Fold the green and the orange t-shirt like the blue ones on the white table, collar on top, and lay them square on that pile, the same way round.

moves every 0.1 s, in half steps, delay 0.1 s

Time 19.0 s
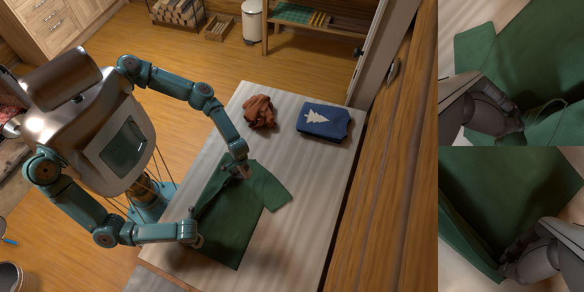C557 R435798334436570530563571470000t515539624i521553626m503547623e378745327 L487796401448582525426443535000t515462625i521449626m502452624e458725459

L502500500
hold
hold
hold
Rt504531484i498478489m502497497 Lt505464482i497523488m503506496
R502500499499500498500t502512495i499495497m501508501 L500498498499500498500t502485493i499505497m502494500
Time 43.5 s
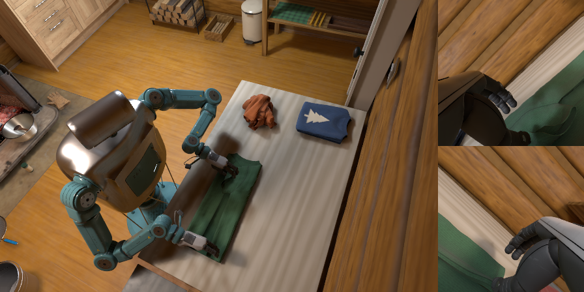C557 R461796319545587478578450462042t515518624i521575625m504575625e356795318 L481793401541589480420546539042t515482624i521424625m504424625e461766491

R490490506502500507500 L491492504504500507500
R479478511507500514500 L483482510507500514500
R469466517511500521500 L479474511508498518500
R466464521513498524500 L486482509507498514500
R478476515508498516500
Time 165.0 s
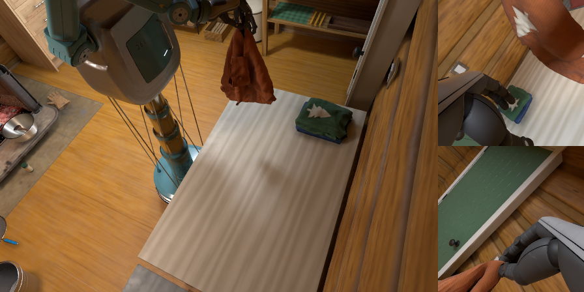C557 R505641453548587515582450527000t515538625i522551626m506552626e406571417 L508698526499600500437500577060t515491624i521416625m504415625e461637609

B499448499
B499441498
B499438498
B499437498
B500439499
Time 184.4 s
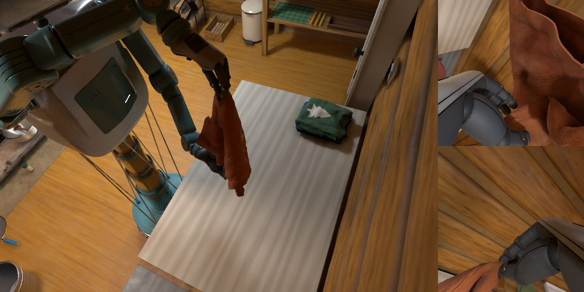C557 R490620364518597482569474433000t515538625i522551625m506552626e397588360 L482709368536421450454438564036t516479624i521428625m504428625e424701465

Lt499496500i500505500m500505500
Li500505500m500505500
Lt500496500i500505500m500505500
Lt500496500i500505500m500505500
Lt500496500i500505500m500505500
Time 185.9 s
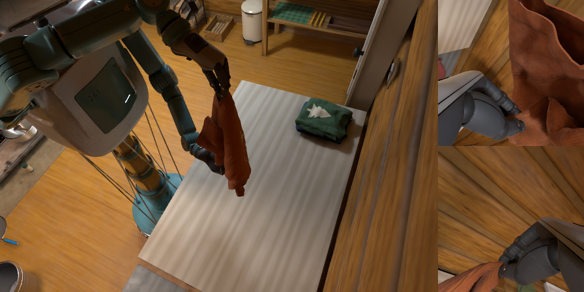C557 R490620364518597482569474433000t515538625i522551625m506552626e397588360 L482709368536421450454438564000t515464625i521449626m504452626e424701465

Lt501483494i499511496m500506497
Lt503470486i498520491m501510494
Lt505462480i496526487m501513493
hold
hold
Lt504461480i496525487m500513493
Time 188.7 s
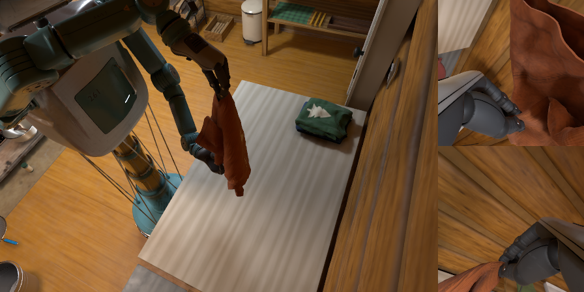C557 R490620364518597482569474433000t515538625i522551625m506552626e397588360 L482709368536421450454438564000t515463625i521450625m504454625e427700465

Le531484499
Le529484501
R499502498499498498500 L497498503505498497500
R497504495 L494498507510494492500
R494506492499496498500 L491500512515492487500
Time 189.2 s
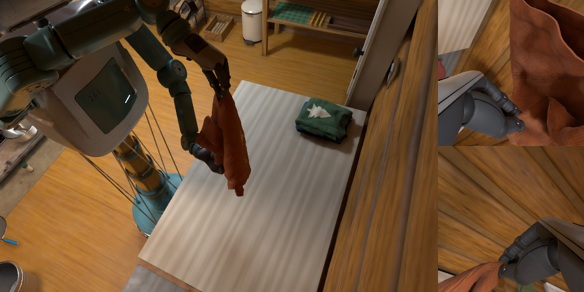C557 R490621364519596482569474433000t515538625i522551625m506552626e397588359 L482709368536422449453438563000t515463625i521450625m504454625e434697466

R492510490497494497500 L490498516521490482500
R493514488497494497500 L489496522524488479500
R493516486497494495500 L489492522526486477500e491512537
R493516488497494495500 L488492524528486476500e491510537
R493516488497494495500 L488490524529486474500e485512536
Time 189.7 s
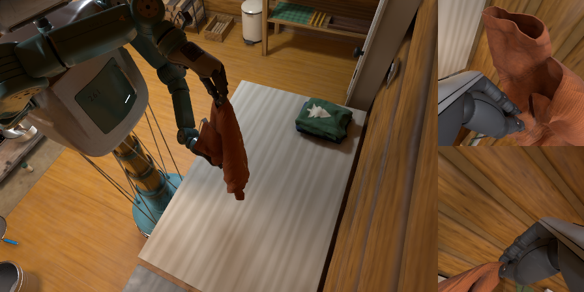C557 R489623361522595480571470437000t515538625i522551625m506552626e394587353 L480709372530426439440436548000t515462625i521450625m504454625e432700474

R493518488497494497500 L490488524526486476500e476518533
R493520488497492497500 L494488525526484476500
R492520490497492495500 L494486525528484476500
R494520490497494495500 L494484523529486474500
R494520490499494498500 L496484524529486474500
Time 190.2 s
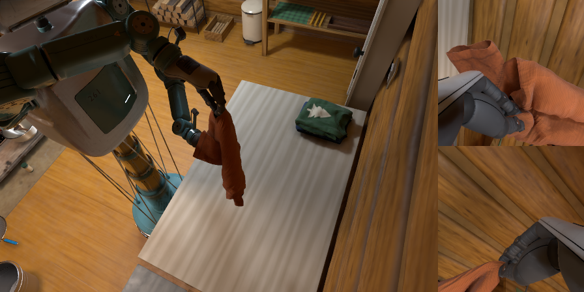C557 R487628358528594479574465443000t515538625i522551626m506553626e390587347 L477706378524440424420443520000t515462625i521451625m504455625e426704484

R492520490499494498500 L496482524526486476500
R493522488499494498500e494514474 L498482526526484476500
R493524488499494498500e495518470 L500480525528484476500
R492524490499496498500e494514474 L501478523528486476500
R492522492497496495500 L501478523526486476500
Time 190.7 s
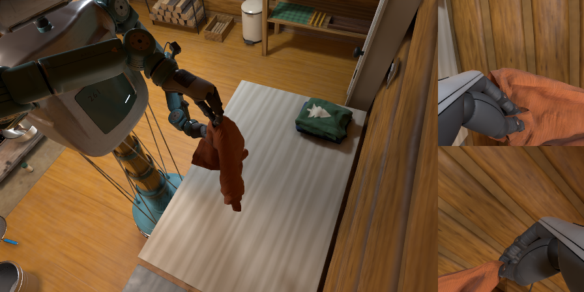C557 R485634355531593479576462448000t515538625i522551626m506553626e388590341 L476702385524456414408460495000t515462625i521451625m504455625e421706490

R492524492497494495500 L504478526527484474500e503498521
R492524492499494498500 L504478526528484476500e507496522
R492526490499494498500 L505476522528486476500e506496520
R494526490499494498500 L505476522528486476500
R493526494499494498500 L507474522527488474500
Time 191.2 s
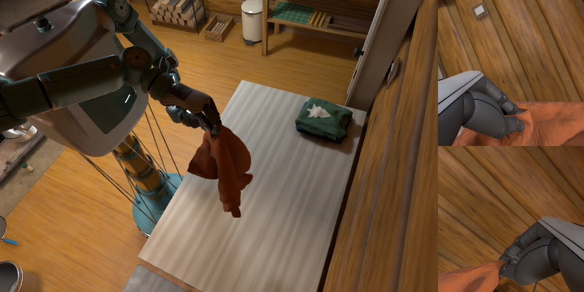C557 R484640353536591478577458452000t515538625i522551626m506553626e386592336 L477697391528473408404484476000t515462625i521451625m504455625e421705496

R491524494497494497500 L511472523527492474500
R493526494497494495500 L515468524527496474500
R493526494499494496500 L516462527529500474500t505461480
R493526496499494498500 L519456531529504474500
R495526497499494498500e498508491 L521450532529504472500
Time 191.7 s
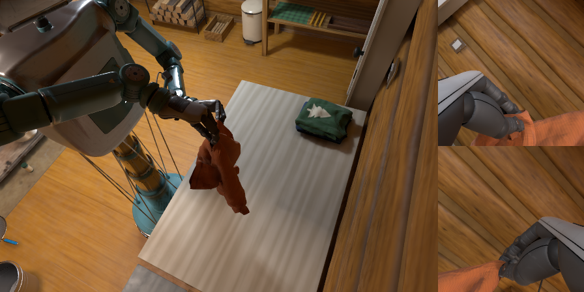C557 R482647351539589479578455457000t515538625i522551626m506553626e385596331 L480690396529489405405511469000t515462625i521451625m504454625e426702503

R495524497499494498500 L521444532527504472500
R494524499499494496500 L523440532527504474500
R494526499499494496500 L523438532529504474500
R494526499497496497500 L522436530529504472500e554426550
R494524499497496497500 L522436528529504472500e553418546
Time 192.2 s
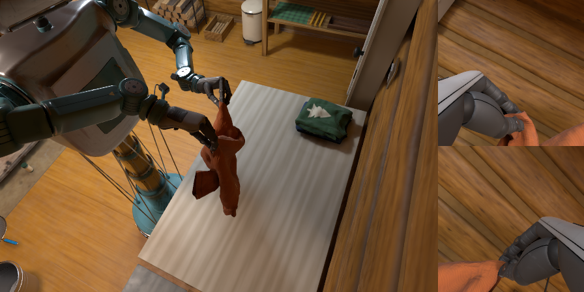C557 R480654350544588480579452462000t515538625i522551626m506553626e384599328 L486675405526510404412543481000t514462625i521451625m504454625e438689516

R496524501499494496500 L523436526529504474500e546418540
R496526501499494496500 L520436521529504474500
R494526499499494496500 L517438516529504474500
R492524498499494498500 L515440514529504472500
R492526500499494498500e500512492 L516444512527502472500
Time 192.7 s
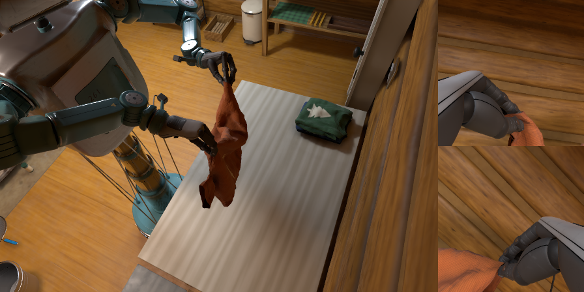C557 R479661350548586480579449467000t515538625i522551625m506553626e384604325 L491659412527529408425566499000t514462625i521451625m504454625e449668526

R493524502499494496500 L515444508527502474500
R493526502499494496500 L515444506529504474500
R496522501499496498500 L514452503524504477500e514434510
R496518499499496498500 L512460503519502482500e513428507
R496516501e498522489 L510466502518502484500e511416507
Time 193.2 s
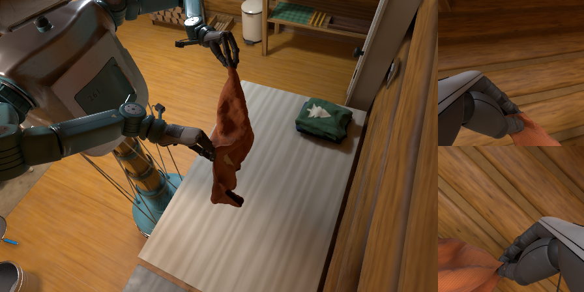C557 R478667351551584482579446471000t515538625i522551625m506553626e384608322 L495646414533544416443580519000t514462625i521451625m504454625e453651530

R496514501500496498500 L508466502518502484500e507412504
R496514501499496498500e499508496 L510464502516502485500e502412500
R496514501499496498500e496522491 L510464500516502485500e500414498
R495518503499496498500e495530486 L510464500518502484500e496416493
R496518501 L511460497521502480500e490408489
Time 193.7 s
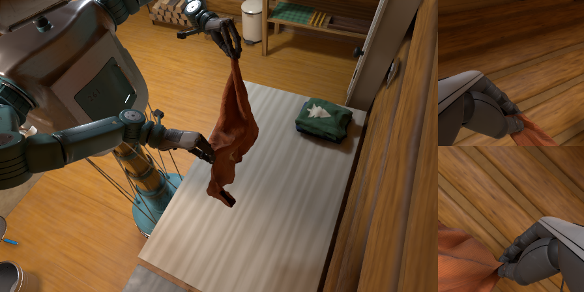C557 R477670351553583483579444474000t515538625i522551625m506553626e384613320 L498638415538551422453583531000t514462625i521451625m504454625e455629531

R494518501499496498500 L511458497521502480500e487410487
R496516501 L511464498518502484500e485426486
R498510501500498498500 L506474499513502489500e488450491
R498506501500498498500
L500494500
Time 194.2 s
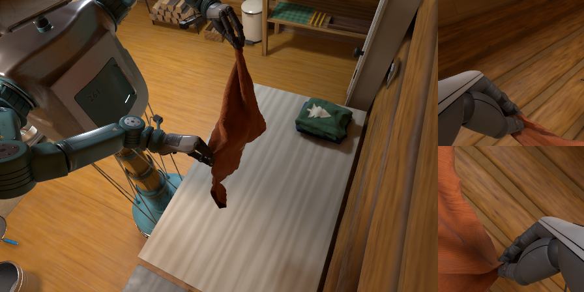C557 R476675351555582484579443477000t515538625i522551625m506553626e384617318 L501629414544557431467582546000t514462625i521451625m504454625e452610528

L500500500
hold
hold
hold
hold
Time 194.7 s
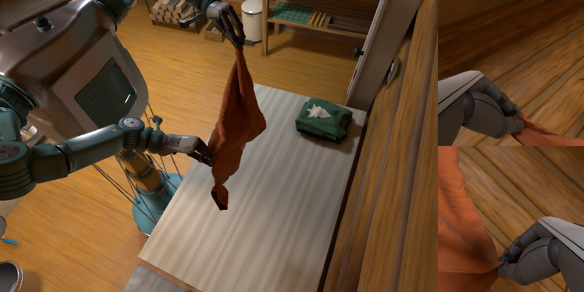C557 R476675351556582484578442478000t515538625i522551625m506553626e383617318 L501628414545557431468582548000t514462625i521451625m504454625e452609527

hold
hold
hold
hold
hold
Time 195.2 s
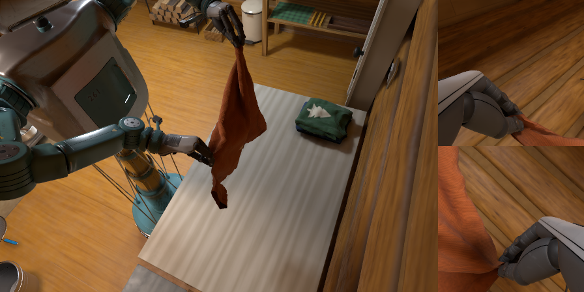C557 R476675351556582484578442477000t515538625i522551625m506553626e383617318 L501628414545557431468582548000t514462625i521451625m504454625e452609527

hold
hold
hold
hold
hold
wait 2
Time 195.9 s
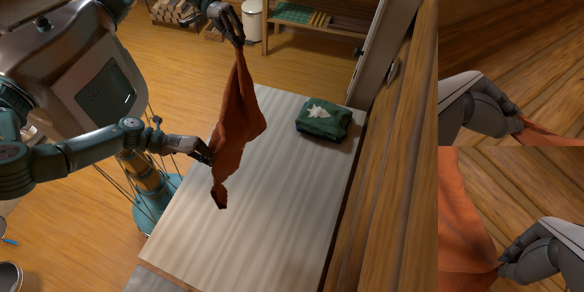C557 R476675351556582484578442477000t515538625i522551625m506553626e383617318 L501628414545557431468582548000t514462625i521451625m504454625e452609527

hold
hold
hold
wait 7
R503502505t504532484i497481490m499490494 L500498498511506505500
R504502507t502511494i499499497m498505498 L501496496522510510500
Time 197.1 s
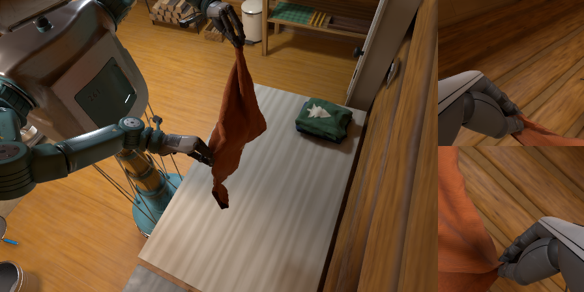C557 R476675351556582484578442477000t515538625i522551625m506553626e383617318 L501628414544558432468581548000t514462625i521451625m504454625e452609527

R504504507t501485500i499519501m499516500 L501494494526512510500
R502506507t501474500i499527500m499520500 L502496492526514512500
R502508507t501472501i499526500m500517500 L502496492526514512500
R503508505t500486500i500513499m500513500 L504496493526514512500m501512492
R501508502i500503500 L502496490526514512500
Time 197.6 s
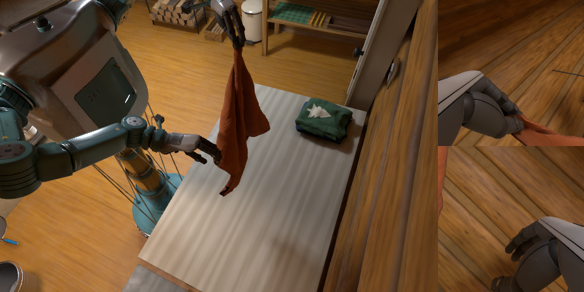C557 R477676353556582484578442477041t516518624i521576626m504572625e385618319 L501628413531575441467566567000t514462625i521451625m504454626e447595521

R500508500 L501496486526514512500e503478462
R500510500t500501500m500501500 L500496484526512510500e509488461
R500512500 L500498484526510510500e513492462
R494512499500496498500 L500500484519502509500e505486464
R484514496499494496500 L498500481509494506500
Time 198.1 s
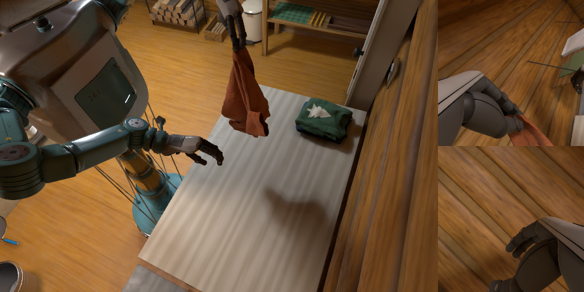C557 R477679354556581484578442478050t516514624i521579626m504579625e386620319 L501628410515590460470543585000t514461625i521451625m504453626e449589511

R471518493499492496500e475526477 L498500475505490503500
R463518491499490496500e462536468 L497496468504488501500e491474461
R459522492499490494500e457538467 L498498465506488501500e491476459
R456524496499490494500e456542471 L498498465506488501500e490478456
R457526500499490494500e457544473 L498500467506488501500e488478454
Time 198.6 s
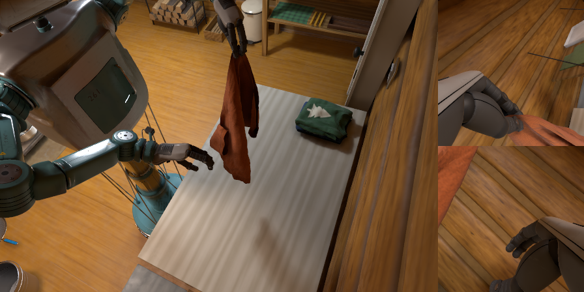C557 R468684352561579488577438484050t516514624i521579626m504579625e379627313 L500628403516593467461537584000t514461625i521451625m504453626e447583501

R460526503498490493500e462540480 L497498468504488501500e492488475
R465528510499490494500 L498498473502488500500e485478459
R471532518499490496500 L499500477500488500500e477476459
R472536522499488496500 L501500480498488500500e481482467
R474540524499488494500e483546496 L499502479498488500500e490490475
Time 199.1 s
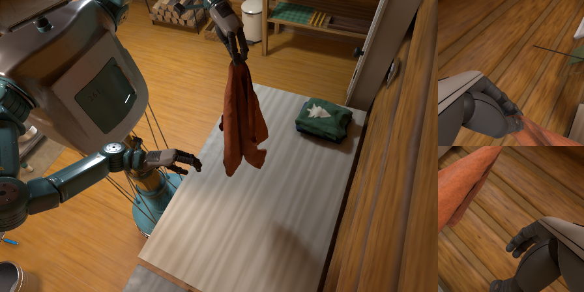C557 R459691355566575493575434492050t516514624i521579626m504579625e370637308 L500628395519594471451535580000t514461625i521450625m504453626e444578490

R476542529499488494500e482556498 L499498479499488498500e491490477
R478544532499488494500e491552504 L498500481499488498500e491492477
R478546538499488494500e502544509 L498500481496488499500e491494477
R480546540501488494500e510540511 L500500484496488499500e493494480
R488530526
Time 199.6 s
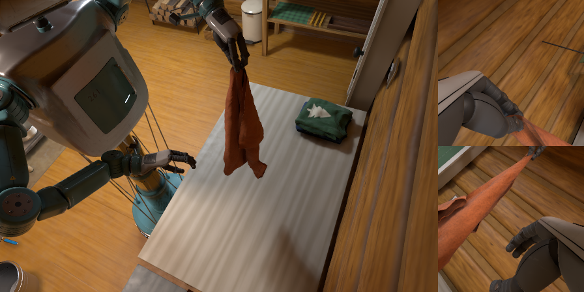C557 R453703363570571500571430501050t516514624i521579626m504579625e368649309 L500628390523593471444537574000t514461625i521450625m504453626e441576484

R496512509
hold
hold
hold
hold
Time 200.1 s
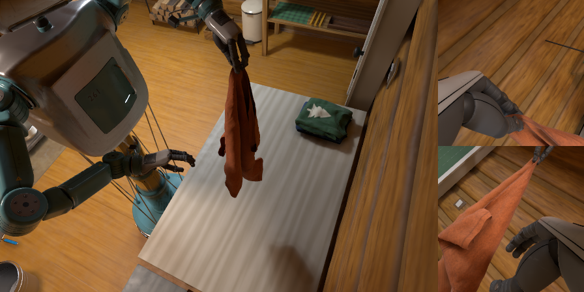C557 R452705366571571502571429502050t516514624i521579626m504579625e369652310 L500628390524593471442538572000t514461625i521450625m504453626e441575483

hold
hold
hold
hold
hold
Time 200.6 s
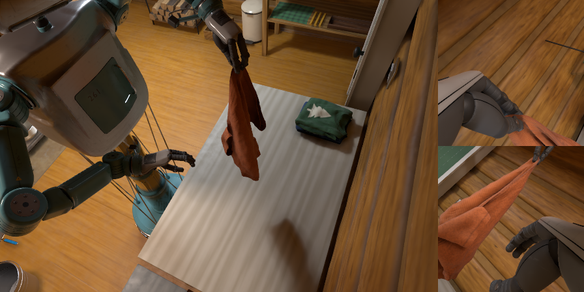C557 R452705366571571502571429502050t516514624i521579626m504579625e369652310 L500628390524593471442538572000t514461625i521450625m504453626e441575483

hold
hold
hold
hold
hold
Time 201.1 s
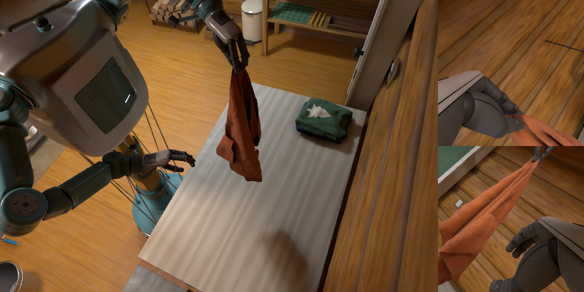C557 R452705366571571502571429502050t516514624i521579626m504579625e369652310 L500628390524593471442538572000t514461625i521450625m504453626e441575483

hold
hold
hold
hold
hold
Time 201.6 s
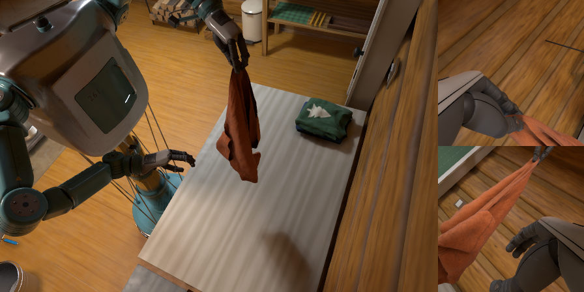C557 R452705366571571502571429502050t516514624i521579626m504579625e369652310 L500628390524593471442538572000t514461625i521450625m504453626e441575483

hold
hold
hold
hold
hold
